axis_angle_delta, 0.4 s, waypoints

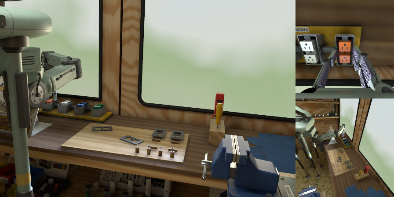R 711 440 92, 0 0 -100, -30 95 0, 44. Base. Camera -422 -911 529, 84 49 -24, 52 -86 4

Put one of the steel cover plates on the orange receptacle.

position: -0.4 -3.9 1.9; rotation: 0.01 -0.01 -1.00 5.7; gripper: 7.2
base: 0.0 0.0 0.0
